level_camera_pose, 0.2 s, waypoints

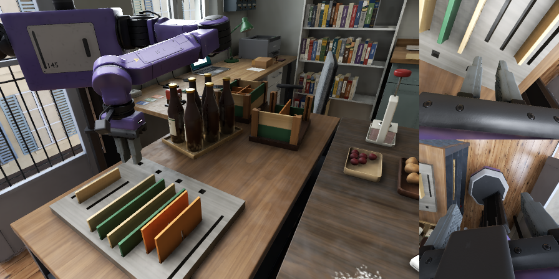R -672 33 544, 0 100 0, -97 0 22, 94. L -218 341 540, 0 100 1, -96 0 29, 24. Base. Camera 446, -2 48 88, 100 4 0
R332508386500600500403500522094 L445585385500600501404500529024 B500500500

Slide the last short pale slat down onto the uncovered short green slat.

L432588378500600500410500544024
